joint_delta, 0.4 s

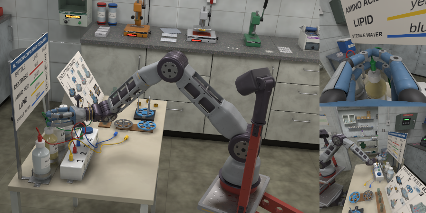R joints -9 45 94 130 62 -55, 1058 298 212, 61 79 2, 79 -61 -9, 0, tips 18 -6 146, 18 4 146, -18 13 146, -18 -12 146. Torso joints 330. Base. Camera -1 1514 1025, 38 -82 -42, -89 -45 7

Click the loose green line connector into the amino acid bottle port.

R500510500504507492500t500524485i500466477m500466480r500534480 B500500500
